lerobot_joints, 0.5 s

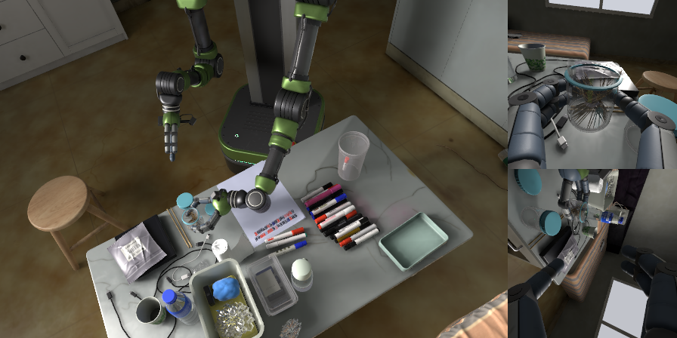R joints -2 -7 134 -2 -95 -26, 555 -169 227, 89 29 -35, 23 36 90, 77, tips 0 -48 145, 12 47 147, -12 47 147. L joints -8 31 40 88 -76 -13, 718 -64 88, 70 -70 -14, -71 -71 0, 47, tips 0 31 144, 12 -32 146, -12 -34 146. Torso joints 248. Camera 1139 417 1176, -51 -25 -82, -29 95 -12
{"right_j1.pos": -2.3, "right_j2.pos": -6.6, "right_j3.pos": 133.6, "right_j4.pos": -1.7, "right_j5.pos": -94.6, "right_j6.pos": -26.0, "right_grip.pos": 61, "right_thumb_x.pos": 0.0, "right_thumb_y.pos": -47.8, "right_thumb_z.pos": 145.3, "right_index_x.pos": 11.5, "right_index_y.pos": 46.7, "right_index_z.pos": 146.6, "right_middle_x.pos": -11.5, "right_middle_y.pos": 46.7, "right_middle_z.pos": 146.6, "left_j1.pos": -8.4, "left_j2.pos": 31.0, "left_j3.pos": 40.0, "left_j4.pos": 88.3, "left_j5.pos": -75.7, "left_j6.pos": -13.1, "left_grip.pos": 37, "left_thumb_x.pos": 0.0, "left_thumb_y.pos": 31.4, "left_thumb_z.pos": 143.9, "left_index_x.pos": 11.5, "left_index_y.pos": -32.2, "left_index_z.pos": 146.1, "left_middle_x.pos": -11.5, "left_middle_y.pos": -33.7, "left_middle_z.pos": 146.0, "t1.pos": 247.7}

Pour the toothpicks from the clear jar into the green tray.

{"right_j1.pos": -2.3, "right_j2.pos": -6.8, "right_j3.pos": 133.4, "right_j4.pos": -1.7, "right_j5.pos": -94.2, "right_j6.pos": -26.0, "right_grip.pos": 61, "right_thumb_x.pos": 0.0, "right_thumb_y.pos": -48.5, "right_thumb_z.pos": 145.9, "right_index_x.pos": 11.5, "right_index_y.pos": 46.5, "right_index_z.pos": 146.9, "right_middle_x.pos": -11.5, "right_middle_y.pos": 46.5, "right_middle_z.pos": 146.9, "left_j1.pos": -8.4, "left_j2.pos": 31.3, "left_j3.pos": 38.9, "left_j4.pos": 88.5, "left_j5.pos": -75.7, "left_j6.pos": -13.9, "left_grip.pos": 26, "left_thumb_x.pos": 0.0, "left_thumb_y.pos": 3.1, "left_thumb_z.pos": 134.1, "left_index_x.pos": 11.5, "left_index_y.pos": -8.9, "left_index_z.pos": 139.9, "left_middle_x.pos": -11.5, "left_middle_y.pos": -8.7, "left_middle_z.pos": 139.1, "t1.pos": 300.6}
